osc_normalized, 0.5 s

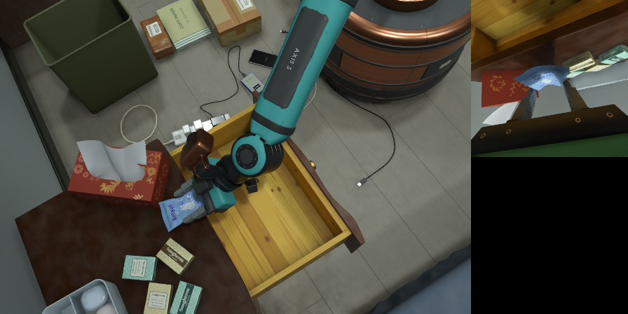R 999 -429 656, 48 -66 -58, 81 59 0, 53. Camera 1178 -176 1537, -33 -18 -93, -25 96 -10

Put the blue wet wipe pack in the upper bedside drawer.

[-0.310, 0.196, -0.003, 0.003, -0.001, -0.474, 0.04]
